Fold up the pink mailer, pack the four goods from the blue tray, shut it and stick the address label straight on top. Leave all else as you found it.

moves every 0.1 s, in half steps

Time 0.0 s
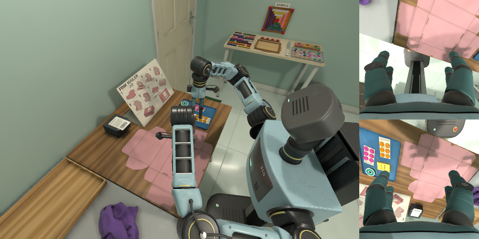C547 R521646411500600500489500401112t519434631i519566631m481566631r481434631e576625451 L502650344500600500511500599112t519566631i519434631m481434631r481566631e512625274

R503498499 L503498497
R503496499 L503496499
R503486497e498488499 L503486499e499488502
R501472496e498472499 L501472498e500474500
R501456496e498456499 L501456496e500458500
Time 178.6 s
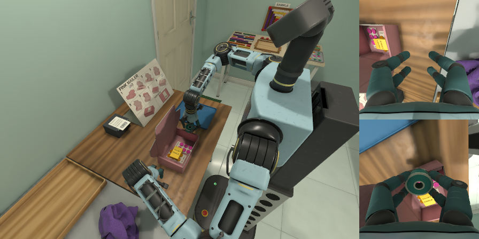C547 R514691415501600500570500428033t518478629i519527631m481523630r481473631e557606470 L473684332515594530460534415035t519526631i519475631m481474631r481526631e522639264

R458506436499452502500
R462516437499454502500
R468544449499464502500
R478570465499474502500
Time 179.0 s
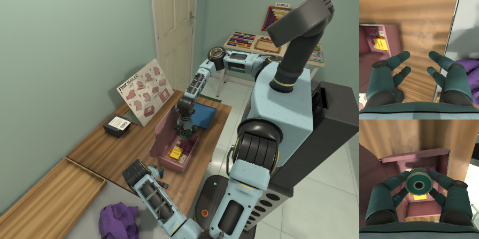C547 R507694404501600500586499449034t519476630i519527630m481524630r481472631e548609461 L473684332515594530460534415035t519526631i519475631m481474631r481526631e522639264

R491588482
R500586494
R503570499
R504552501
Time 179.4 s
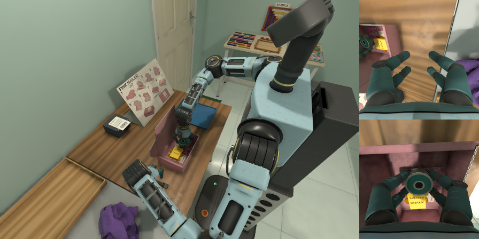C547 R505708402501600500589499454035t519475630i519526630m481526630r481473631e546617456 L473684332515594531460534415035t519526631i519475631m481474631r481526631e522639264

R504530501e497512491
hold
hold
hold
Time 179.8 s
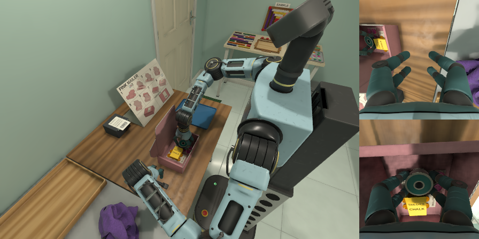C547 R505712402500600500589500454036t519474630i519526630m481526631r481473631e546619455 L473684332515594531460534415035t519526631i519475631m481474631r481526631e522639264

hold
hold
hold
R503500503
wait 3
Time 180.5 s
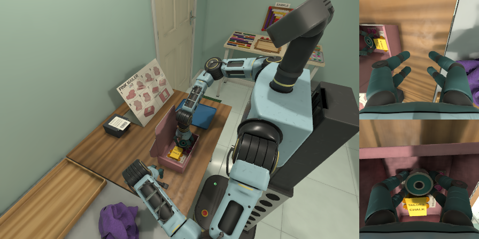C547 R505712402500600500589500454036t519474630i519526630m481526631r481473631e546619455 L474684332515594531460534415035t519526631i519475631m481474631r481526631e522639264

hold
R502478501t500505499i500491497m500492498r500510497 Lt500495500i500505500m500505500r500496500
R502454501t500501500i500501500m500501500r500499500
R501418503t500498500i500502500m500502500r500498500 Lt500499500i500501500m500501500r500499500
R506392506t500496500i500504500m500503500r500496500 Lt500495498i500508498m500508498r500492498
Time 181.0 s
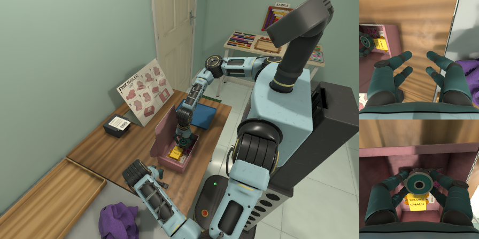C547 R505706402500600500589500454039t519473630i519529631m481529631r481471631e547615457 L473684332515594531460534415028t519522631i519478631m481478631r481523631e522639264

R517382525t500493500i500505500m500505500r500494500 Lt500499500i500501500m500501500r500500501
R530392542t499493500i500506500m500506500e534436556 Lt500495499i500506499m500506499r500495499
R529426539t499496501i500504500m500504500e529452541 Lt500501501i500498501m500498501r500501501
hold
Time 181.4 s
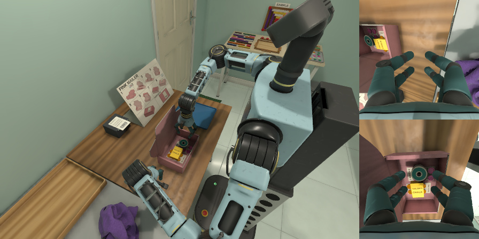C547 R509688407499600500589501454052t518466630i519534630m481534631r481466631e551606465 L474684332515594531460534415020t519519631i519482630m481482630r481519630e522639264

hold
R503496503
hold
hold
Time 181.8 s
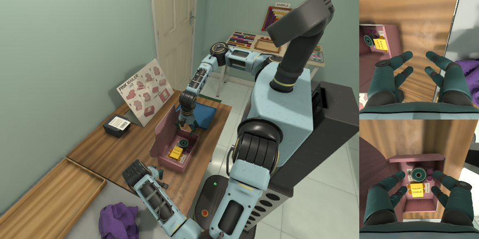C547 R509687408500600500589500454053t518466631i519534630m481534631r481466631e552604466 L473684332515594531460534415025t519521631i519480631m481480631r481520631e522639264

hold
hold
L503498503
hold
hold
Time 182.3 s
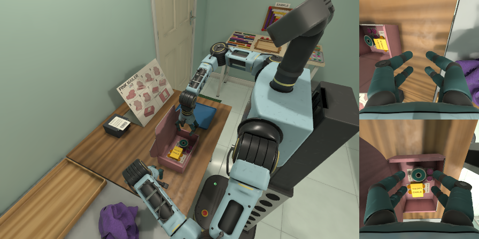C547 R509687408500600500589500454053t518466631i519534630m481534631r481466631e552604466 L474684332515594531460534415025t519521631i519480631m481480631r481520631e522639264

hold
R502498501
R502488501e498492499 L502488501e497492501
R502474501e498476499 L502474501e497478501
R502462501e500462500 L502460501e497464501
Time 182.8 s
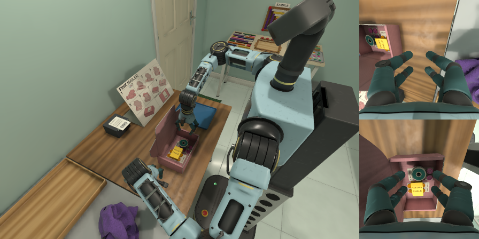C547 R509684408500600500589500454053t518466631i519534630m481534631r481466631e552603466 L473681332515594531460534415025t519521631i519480631m481480631r481520631e522638264

R504460501e498462499 L504460501e499462502
R504472501e500472500 L504472501e499472502
hold
R502496501
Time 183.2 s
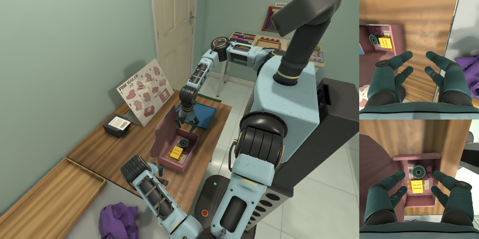C547 R509680408500600500589500454053t518466631i519534630m481534631r481466631e552598466 L474677332515594531460534415025t519521631i519480631m481480631r481520631e522633264

hold
hold
hold
B497501500
B487506501
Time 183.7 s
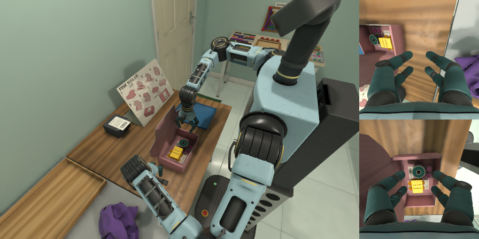C547 R509680408500600500589500454053t518466631i519534630m481534631r481466631e552598466 L474677332515594530460534415025t519521631i519480631m481480631r481520631e522633264

B474513502
B465517503
L508496488 B466517503
B476512503
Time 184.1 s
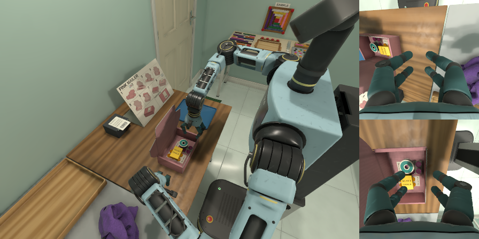C547 R519679396500600500589500454053t518466631i519534630m481534631r481466631e560597455 L483677320514594531460534415025t519521631i519480631m481480631r481520631e532632252

hold
hold
hold
hold
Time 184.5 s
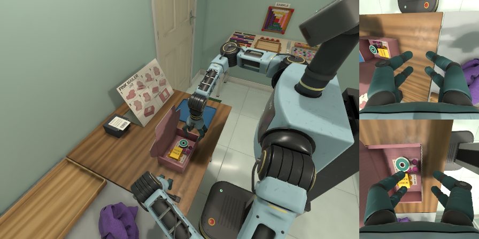C547 R519680395500600500589500455053t518466631i519534630m481534631r481466631e561598453 L484677319515594530461534414025t519521631i519480631m481480631r481520631e533633251

hold
hold
R505498497500500500500
hold
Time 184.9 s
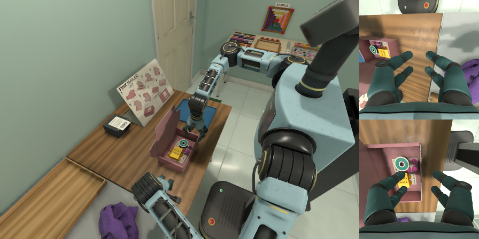C547 R520680394500600500589500455053t518466631i519534630m481534631r481466631e561598452 L485677317514594531461534415025t519521631i519480631m481480631r481520631e533633250

hold
hold
hold
hold
